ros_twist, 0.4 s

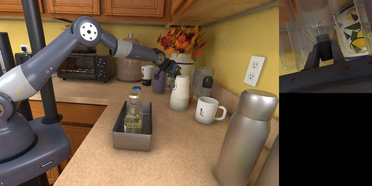R 187 798 1053, 6 86 -51, -100 7 0, 27. Camera 648 79 1226, -70 63 -34, 65 75 5

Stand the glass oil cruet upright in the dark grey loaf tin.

twist: {linear: {x: -0.018, y: -0.202, z: 0.087}, angular: {x: -0.01, y: 0.00, z: -0.06}}
gripper: {position: 0.000}
